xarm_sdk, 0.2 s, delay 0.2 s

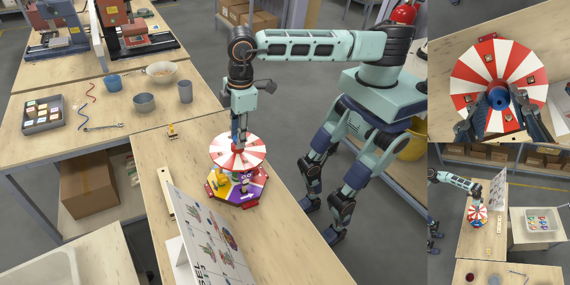R 653 93 212, 0 0 -100, 6 100 0, 35. Base. Camera 921 620 743, -25 -69 -68, -93 37 -3
arm.set_servo_cartesian([653.0, 93.3, 211.6, 179.8, 0.1, 176.5])
arm.set_gripper_position(213)
base.move(0.0, 0.0, 0.0)

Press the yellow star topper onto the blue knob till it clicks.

arm.set_servo_cartesian([653.4, 92.8, 218.5, 179.7, 0.1, 176.1])
arm.set_gripper_position(269)
base.move(0.1, -0.2, 0.0)
